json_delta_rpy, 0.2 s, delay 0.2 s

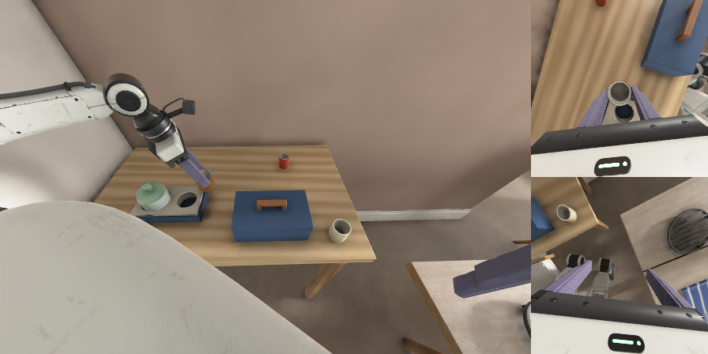R 330 -229 217, 0 0 -100, 0 -100 0, 128. L 353 395 115, 24 -15 -96, -52 -86 0, 56. Base. Head 31 46. Camera 138 42 495, 59 36 -73, 52 -85 0

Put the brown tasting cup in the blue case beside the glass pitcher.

{"left": {"position": {"x": -17.2, "y": 10.6, "z": -11.3}, "rotation": {"roll": -0.3, "pitch": -0.1, "yaw": -0.9}, "grip": 0.39}}
